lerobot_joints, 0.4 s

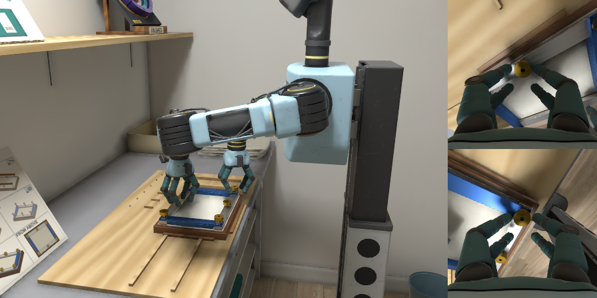R joints 50 44 -79 136 -123 98 62, 282 -103 892, 0 0 -100, -90 -43 0, 31, tips 19 -24 131, 19 23 131, -19 23 131, -19 -23 131. L joints 80 17 -98 91 -101 79 -47, 436 5 886, 0 0 -100, -54 -84 0, 32, tips 19 24 131, 19 -24 131, -19 -23 131, -19 23 131. Torso joints 735. Base. Camera 56 1143 1403, 20 -94 -29, -98 -21 0
{"right_j1.pos": 50.2, "right_j2.pos": 43.6, "right_j3.pos": -79.0, "right_j4.pos": 135.9, "right_j5.pos": -122.5, "right_j6.pos": 97.6, "right_j7.pos": 61.7, "right_grip.pos": 28, "right_thumb_x.pos": 18.9, "right_thumb_y.pos": -23.9, "right_thumb_z.pos": 130.6, "right_index_x.pos": 18.6, "right_index_y.pos": 23.4, "right_index_z.pos": 131.1, "right_middle_x.pos": -18.6, "right_middle_y.pos": 23.0, "right_middle_z.pos": 131.0, "right_ring_x.pos": -18.6, "right_ring_y.pos": -23.2, "right_ring_z.pos": 131.0, "left_j1.pos": 79.7, "left_j2.pos": 16.6, "left_j3.pos": -98.4, "left_j4.pos": 91.2, "left_j5.pos": -100.5, "left_j6.pos": 79.1, "left_j7.pos": -46.5, "left_grip.pos": 28, "left_thumb_x.pos": 19.0, "left_thumb_y.pos": 23.9, "left_thumb_z.pos": 131.3, "left_index_x.pos": 18.6, "left_index_y.pos": -23.9, "left_index_z.pos": 131.2, "left_middle_x.pos": -18.6, "left_middle_y.pos": -22.9, "left_middle_z.pos": 130.7, "left_ring_x.pos": -18.6, "left_ring_y.pos": 22.8, "left_ring_z.pos": 130.7, "t1.pos": 734.9, "forward.pos": 0.0, "left.pos": 0.0, "turn_left.pos": 0.0}

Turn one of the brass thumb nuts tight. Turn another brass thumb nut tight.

{"right_j1.pos": 58.8, "right_j2.pos": 48.3, "right_j3.pos": -87.8, "right_j4.pos": 139.1, "right_j5.pos": -119.7, "right_j6.pos": 91.5, "right_j7.pos": 5.4, "right_grip.pos": 28, "right_thumb_x.pos": 18.9, "right_thumb_y.pos": -24.2, "right_thumb_z.pos": 130.6, "right_index_x.pos": 18.6, "right_index_y.pos": 22.7, "right_index_z.pos": 131.0, "right_middle_x.pos": -18.6, "right_middle_y.pos": 23.0, "right_middle_z.pos": 131.4, "right_ring_x.pos": -18.6, "right_ring_y.pos": -22.8, "right_ring_z.pos": 131.3, "left_j1.pos": 77.3, "left_j2.pos": 13.3, "left_j3.pos": -95.7, "left_j4.pos": 88.3, "left_j5.pos": -102.1, "left_j6.pos": 81.3, "left_j7.pos": 12.9, "left_grip.pos": 29, "left_thumb_x.pos": 19.0, "left_thumb_y.pos": 24.0, "left_thumb_z.pos": 131.3, "left_index_x.pos": 18.6, "left_index_y.pos": -24.7, "left_index_z.pos": 131.2, "left_middle_x.pos": -18.6, "left_middle_y.pos": -22.7, "left_middle_z.pos": 130.7, "left_ring_x.pos": -18.6, "left_ring_y.pos": 23.2, "left_ring_z.pos": 130.8, "t1.pos": 735.3, "forward.pos": 0.0, "left.pos": -0.1, "turn_left.pos": 0.0}
